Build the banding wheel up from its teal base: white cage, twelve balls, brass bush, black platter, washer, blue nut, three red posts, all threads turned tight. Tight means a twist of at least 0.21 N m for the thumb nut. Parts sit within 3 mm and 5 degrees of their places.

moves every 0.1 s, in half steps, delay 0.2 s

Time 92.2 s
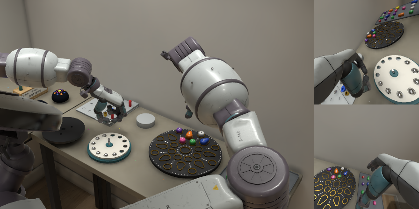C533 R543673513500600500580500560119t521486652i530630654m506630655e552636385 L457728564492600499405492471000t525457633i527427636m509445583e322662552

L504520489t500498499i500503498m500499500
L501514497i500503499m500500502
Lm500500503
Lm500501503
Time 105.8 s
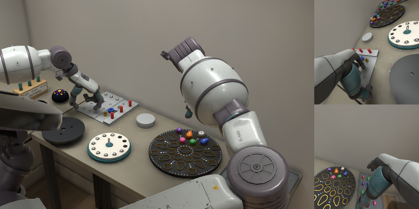C533 R543673513500600500580500560119t521486652i530630654m506630655e552636385 L427734598486599498402486484038t522482644i522402645m509446593e309675545

L501516497
L502510499
hold
L498502501
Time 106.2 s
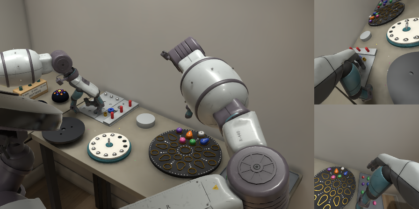C533 R543673513500600500580500560119t521486652i530630654m506630655e552636385 L427738597486599498402486484038t522482644i522402645m509446593e309676545

L497502499
L494502496
L490500491
L486500487
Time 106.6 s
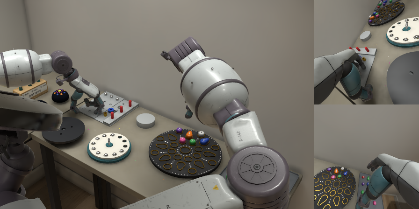C533 R543673513500600500580500560119t521486652i530630654m506630655e552636385 L427739597486599498402486485038t522482644i522401645m509446593e309676545

L485502485e484514489
L484500483i500502500
L485500485
L488502488
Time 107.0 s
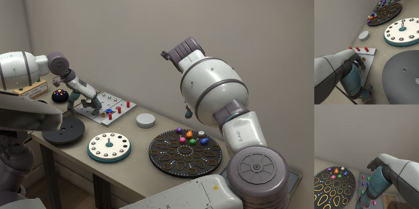C533 R543673513500600500580500560119t521486652i530630654m506630655e552636385 L424739594486599498402486484039t522482644i522400645m509446593e306679543

L492502492i500502500
L494500496
L497498497
L499494498
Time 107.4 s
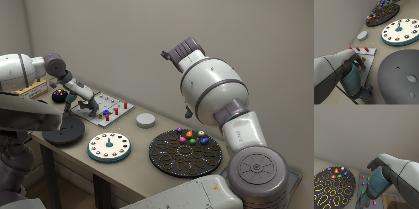C533 R543673513500600500580500560119t521486652i530630654m506630655e552636385 L422739591486599498402486484038t522482644i522401645m509446593e303683540

L500486500i500502500
L500480500
L502486499i500500499
Li500499500
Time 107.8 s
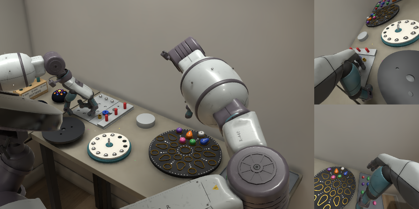C533 R543673513500600500580500560119t521486652i530630654m506630655e552636385 L421737591486599498402486484037t522482644i522403645m509446593e303683540

hold
hold
L500488500t501497494i501503494
L502476506t502493490i502507490
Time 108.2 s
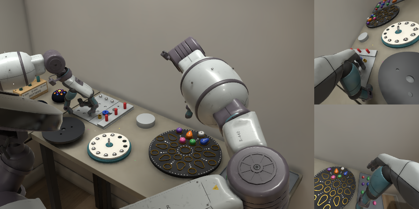C533 R543673513500600500580500560119t521486652i530630654m506630655e552636385 L422736591486599498402486484038t522482644i522402645m509446593e303683540

L509470527t502490491i502509492
L520474552501502497500t501490495i502510496
L531486578t500491498i501510499
L536500593500502496500t500494499i501506499
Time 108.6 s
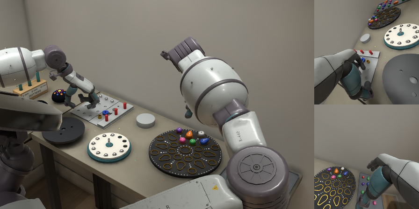C533 R543673513500600501580500560119t521486652i530630654m506630655e552636385 L423730595486599498402486485026t524474634i525410636m509446593e305681542

L539504601502504495500i501505500
L537504602502504495500t501498500i501504500
L537504595i500503500
L533508586503502497500t500498500i500502500
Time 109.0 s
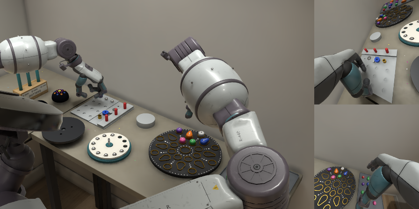C533 R543673513500600500580500560119t521486652i530630654m506630655e552636385 L431730615489599498401489487014t524467633i526419635m509446593e317666550

L527518567503502497500t500497500e562484523
L517528545t500500499i500501500
L508530523t500498499i500503499m500500497
L501522508t500498500i500500499m499500500
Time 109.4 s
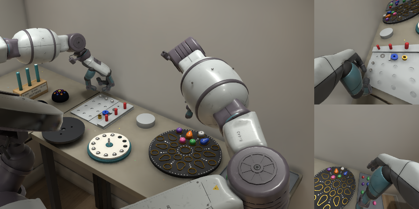C533 R543673513500600500580500560119t521486652i530630654m506630655e552636385 L437732631491600499401491489011t524465633i526421635m509446593e335656557

L499512498t500499500i500501499
L499504498t500498499i500502499m500500498
Lt500499500i500499501m500500501
hold
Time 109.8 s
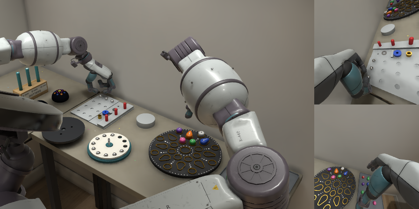C533 R543673513500600500580500560119t521486652i530630654m506630655e552636385 L438737634491600499401491489008t524463633i526422634m508446593e338657558

hold
L499510498500498500500
L497520497499496498500
L496524495499496498500
L497522497502496499500
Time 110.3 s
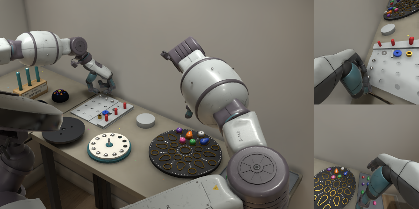C533 R543673513500600500580500560119t521486652i530630654m506630655e552636385 L438738634491600499401491488008t525462633i526421635m508446593e338657558

L499516498502496499500
L500510500
hold
L500504500
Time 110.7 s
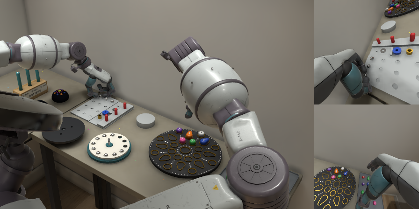C533 R543673513500600500580500560119t521486652i530630654m506630655e552636385 L437742633492600499401492485008t525462633i526422635m508446593e336658558

Lt500499500i500501500
Lt500496501i500504501
hold
Lt499496500i500504500
Lt499497500i500504500
Lt500497499
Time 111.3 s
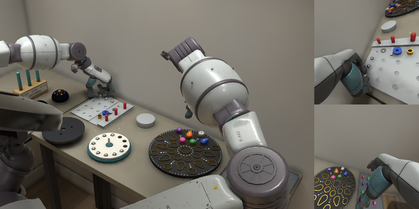C533 R543673513500600500580500560119t521486652i530630654m506630655e552636385 L437742633493600500401493485003t525459634i527425635m508446593e336658558

Lt500501499i500501500m500500499
Lt501499498i501502498m500500497
Lm500501496
L498502501t501497499i501503499m500500496
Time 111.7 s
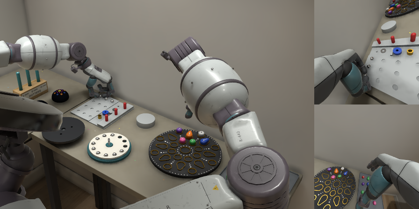C533 R543673513500600500580500560119t521486652i530630654m506630655e552636385 L437742633493600500401493485001t524457633i527427636m508446593e336658558

L498498501i500503500m500500496
L500494500m501500496
L500488500i500503499m501500496
L500478500t500497499m500500496
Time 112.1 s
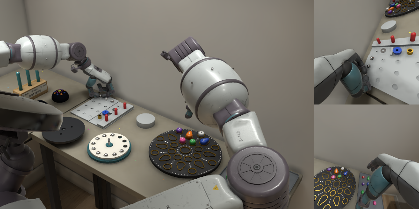C533 R543673513500600500580500560119t521486652i530630654m506630655e552636385 L437742633492600499401492485000t525457632i527427635m508446588e336658558

L499468498i501504498m500500496
L502452490
L508440477m500499498
L519452448
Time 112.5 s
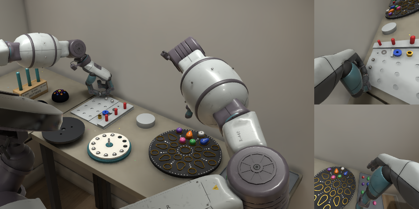C533 R543673513500600500580500560119t521486652i530630654m506630655e552636385 L437738633492600500401492485000t524458633i527427635m509446583e335657558

L530476417498500501500
L533492405
L534498403
L534502403
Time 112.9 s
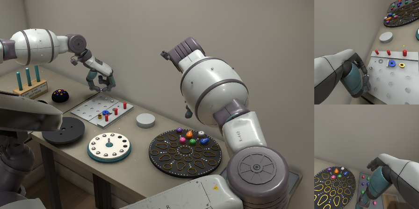C533 R543673513500600500580500560119t521486652i530630654m506630655e552636385 L441728622492600499401492485001t524458633i527428635m509445581e330657555

L534500403
L536500402
L536502402
L534500403e500500500
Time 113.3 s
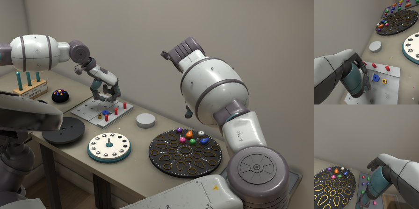C533 R543673513500600500580500560119t521486652i530630654m506630655e552636385 L449728601492600500402492485001t524458633i527428635m509445581e325658553

L534500403e508500503
L534502403
L535500404
L532500412
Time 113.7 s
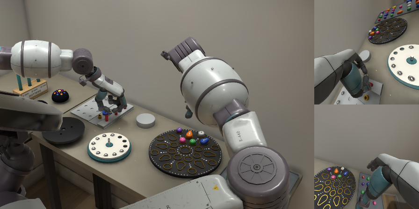C533 R543673513500600500580500560119t521486652i530630654m506630655e552636385 L457728579492600500402492485001t524458633i527428635m509445581e325658553

L529502420
L524508435
L516512452
L508518473
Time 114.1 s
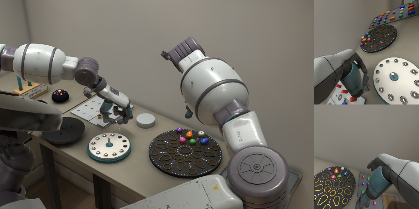C533 R543673513500600500580500560119t521486652i530630654m506630655e552636385 L464728560492600500402492484001t524458633i527428635m509445581e330653555

L504518489
L501512497
hold
hold
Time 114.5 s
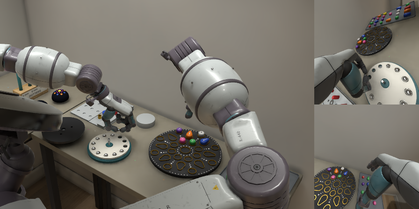C533 R543673513500600500580500560119t521486652i530630654m506630655e552636385 L466732553492600499402492485001t524458633i527428635m509445581e333651556

hold
L500508500
L502516499
L502520499
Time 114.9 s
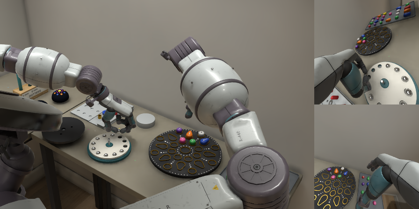C533 R543673513500600500580500560119t521486652i530630654m506630655e552636385 L466732553492600499401492485001t524458633i527428635m509445581e333651556

L502520499
L500516500
L500510500t500498500i500503498
Lt500499500i500501499
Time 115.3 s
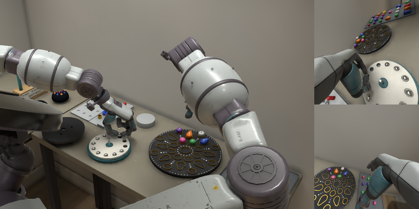C533 R543673513500600500580500560119t521486652i530630654m506630655e552636385 L467737553492600499401492485001t524458633i527428635m509445581e334651556

Lt500501500i500499500
hold
Li500499500
Lt500503500i500496500m500500503
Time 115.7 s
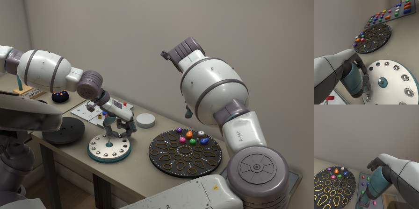C533 R543673513500600500580500560119t521486652i530630654m506630655e552636385 L467737553492600499401492485001t524458633i527427635m509445581e335651556

Lt500504500i499495500m500500507
Lm500500508
Lm500500507
Lm500500505
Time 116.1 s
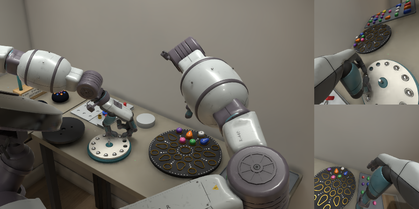C533 R543673513500600500580500560119t521486652i530630654m506630655e552636385 L467737553492600499401492485006t524461633i527423635m509446586e335651556

L500498500
L498488501m500500502
L497474503
L493464520
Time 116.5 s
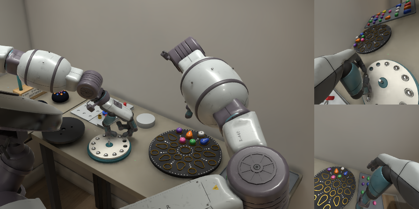C533 R543673513500600500580500560119t521486652i530630654m506630655e552636385 L467737553492600499401492485008t524463633i526422635m509446592e335651556

L489462544e478514494
L480476574
L473494594
L471502604
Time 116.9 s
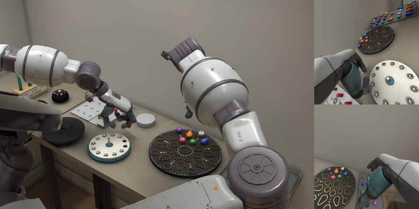C533 R543673513500600501580500560119t521486652i530630654m506630655e552636385 L465729559493600499401493485008t524463633i526422635m509446593e331652555

L471502604
L471502604
L471502604
L471504604
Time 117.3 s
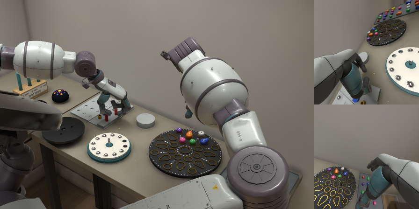C533 R543673513500600501580500560119t521486652i530630654m506630655e552636385 L458730582493600498401492485008t524463633i526422635m509446593e328656554

L471504604
L471502604
L473502603
L474504596
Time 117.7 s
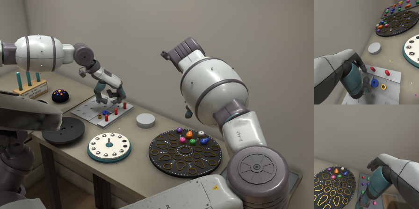C533 R543673513500600501580500560119t521486652i530630654m506630655e552636385 L451730604493600498401492485008t524463633i526422635m509446593e329656555

L476506586
L481514567
L486526548
L493528525
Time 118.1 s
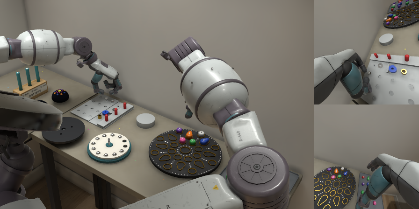C533 R543673513500600500580500560119t521486652i530630654m506630655e552636385 L445732625492600498401492485008t524463633i526422635m509446593e336654557

L499522507
L499512498
hold
hold
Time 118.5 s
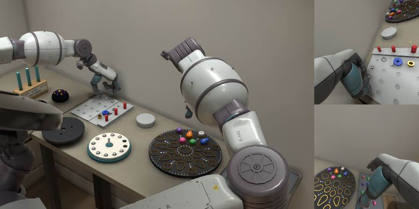C533 R543673513500600500580500560119t521486652i530630654m506630655e552636385 L444737629492600498401492485008t524463633i526422635m509446593e339655559

hold
L503510497
L504518494
L502522495
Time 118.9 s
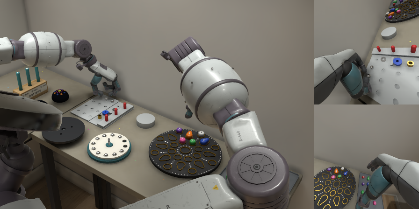C533 R543673513500600500580500560119t521486652i530630654m506630655e552636385 L444737629492600499401492485008t524463633i526422635m509446593e339655559

L500522496
L501516497
L500510500
L500504500
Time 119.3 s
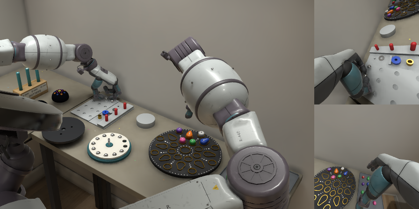C533 R543673513500600500580500560119t521486652i530630654m506630655e552636385 L445741628492600499401492485008t524463633i526422635m509446593e339656559

hold
Lt500498500i500501500
Lt500495500i501504500
hold
Li500504501
Lt500497500i500503501
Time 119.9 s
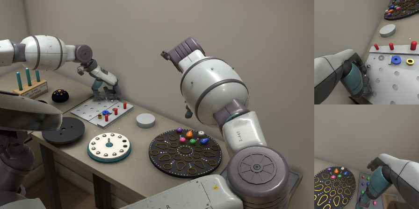C533 R543673513500600500580500560119t521486652i530630654m506630655e552636385 L445742628493600499401492485004t524460633i527424635m509446593e339656559

hold
Lt500501500i500500499
Lt500499499i500502499m500500498
Li500503498m500501496
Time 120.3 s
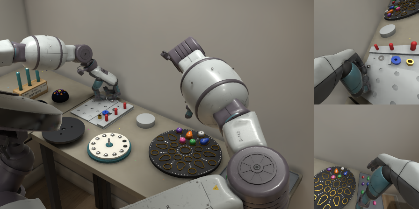C533 R543673513500600501580500560119t521486652i530630654m506630655e552636385 L445742628493600499401492485001t524457633i527427636m509446593e339656559

Lt500497498
L500498500t500497499m500500496
L500494500m500500496
L500486500m500500496
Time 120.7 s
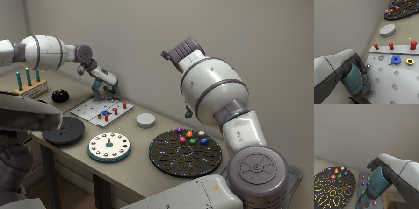C533 R543673513500600500580500560119t521486652i530630654m506630655e552636385 L445742628492600499401492485000t524458633i527427635m509446589e339656559

L500476500m500500496
L501466497500498500500i501504499m500500496e489498496
L504450485e484496494
L508438468500496500500m500499498
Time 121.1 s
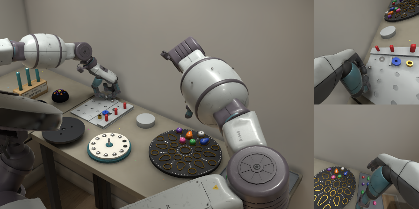C533 R543673513500600500580500560119t521486652i530630654m506630655e552636385 L445738628492600499401492485000t524457633i527427635m509446584e339655559

L519454437500494500500
L530478409500494500500
L534496396500494500500
L533500394498496501500
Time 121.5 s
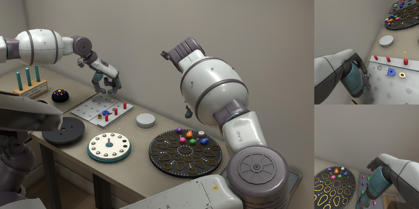C533 R543673513500600500580500560119t521486652i530630654m506630655e552636385 L448728618492600499402492481001t524458633i527428635m509445581e333654556

L533502394498496501500
L533500394498494501500
L532500393497494499500e495500498
L533500394499494498500e503502501
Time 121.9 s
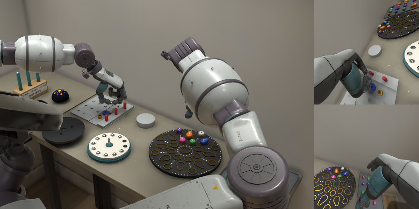C533 R543673513500600500580500560119t521486652i530630654m506630655e552636385 L455728594492600499403492477001t524458633i527428635m509445581e329654555

L533502394500494500500
L533502394498494501500
L533500394497494499500
L534500396497494499500
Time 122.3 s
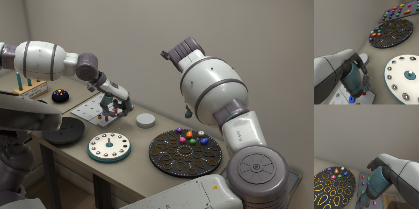C533 R543673513500600500580500560119t521486652i530630654m506630655e552636385 L463728571492600499404492472001t524458633i527428635m509445581e329653555

L532500401498494501500
L528502409e545470509
L524508424
L517514443
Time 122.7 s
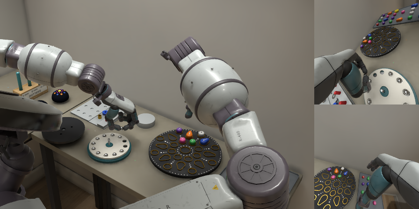C533 R543673513500600500580500560119t521486652i530630654m506630655e552636385 L470728549492600498406492468001t524458633i527428635m509445581e337646556

L510518467
L503518488499500498500
L501512497
hold
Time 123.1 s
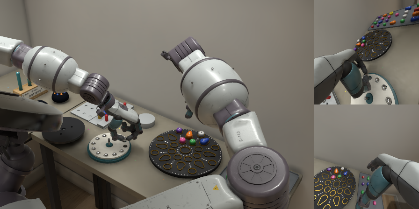C533 R543673513500600500580500560119t521486652i530630654m506630655e552636385 L473731539492600498406492468001t524458633i527428635m509445581e345642558

hold
hold
L498510501
L499518503500498500500
L499520503
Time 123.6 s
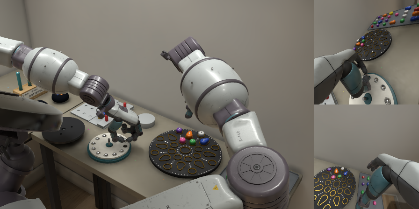C533 R543673513500600500580500560119t521486652i530630654m506630655e552636385 L473732538493600497406492468001t524458633i527428635m509445581e345642558

L498518501
L498514501
L500510500t501498500i500503499
Lt500499500i500501500
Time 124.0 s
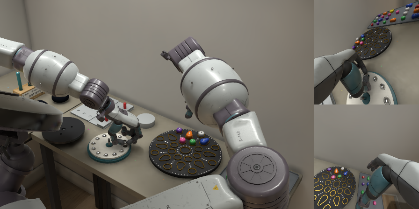C533 R543673513500600500580500560119t521486652i530630654m506630655e552636385 L473736539493600497406492467001t524458633i527428635m509445581e346643558

Lt500501500i500499500
hold
Lt500501500i500499500
Lt500503500i500496500m500500503
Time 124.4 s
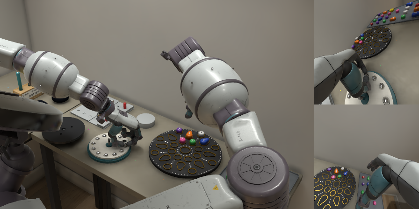C533 R543673513500600500580500560119t521486652i530630654m506630655e552636385 L473738539493600497406492467001t524458633i527427636m509445581e346644559

Lt500504500i499495500m500501507
Lm500501509
Lm500500507
Lm500500505
